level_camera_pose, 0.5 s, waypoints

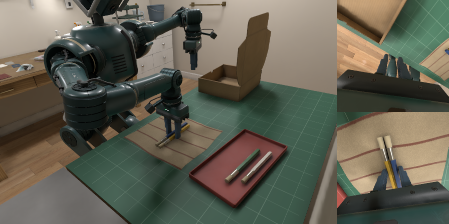R -11 453 647, -1 100 1, -75 -1 66, 32. L 99 317 980, 1 100 -1, -34 0 -94, 26. Base. Camera 468, -3 49 87, 100 6 0
R497613412499600501425499566032 L525579495501600499466500406026 B500500500

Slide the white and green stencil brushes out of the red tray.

R498605411500600501425499566054
